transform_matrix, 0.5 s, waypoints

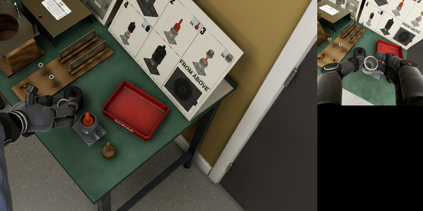R 743 202 169, 63 41 -66, 68 -71 21, 27, tips 0 -25 176, 15 22 177, -15 26 178. Base. Camera 701 -387 1376, 22 38 -90, 94 -34 8
matrix: 0.384 0.676 0.629 0.743 0.580 -0.706 0.406 0.202 0.719 0.208 -0.663 0.169; gripper: 0.027; thumb: 0.000 -0.025 0.176; index: 0.015 0.022 0.177; middle: -0.015 0.026 0.178
base: 0.000 0.000 0.000

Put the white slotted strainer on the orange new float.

matrix: 0.420 0.626 0.657 0.801 0.553 -0.750 0.362 0.178 0.719 0.211 -0.662 0.166; gripper: 0.012; thumb: 0.000 -0.022 0.175; index: 0.015 0.023 0.177; middle: -0.015 0.021 0.176
